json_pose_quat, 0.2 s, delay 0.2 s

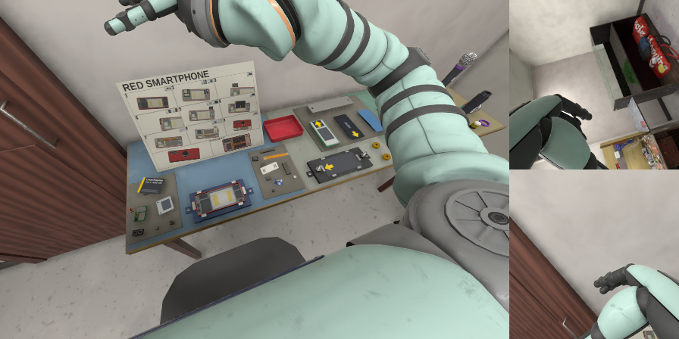R 431 34 487, 11 98 -16, 99 -12 -7, 81, tips 13 -10 103, 18 89 104, 3 90 105. L 0 353 549, -74 -44 -51, 59 -78 -19, 61, tips 13 11 103, 13 -89 104, 5 -37 63. Base. Head -20 54. Camera 92 -24 585, 49 -20 -85, -34 -94 2
{"right": {"position": [0.431, 0.034, 0.487], "rotation": [0.450, -0.585, -0.487, -0.466], "gripper": 0.081, "thumb": [0.013, -0.010, 0.103], "index": [0.018, 0.089, 0.104], "middle": [0.003, 0.090, 0.105]}, "left": {"position": [0.000, 0.353, 0.549], "rotation": [0.076, 0.807, 0.320, -0.491], "gripper": 0.061, "thumb": [0.013, 0.011, 0.103], "index": [0.013, -0.089, 0.104], "middle": [0.005, -0.037, 0.063]}, "base": [0.000, 0.000, 0.000], "head": [-0.351, 0.951]}

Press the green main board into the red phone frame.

{"left": {"position": [0.109, 0.265, 0.583], "rotation": [0.164, 0.500, 0.504, -0.685], "gripper": 0.060, "thumb": [0.013, 0.010, 0.103], "middle": [0.005, -0.036, 0.063]}}
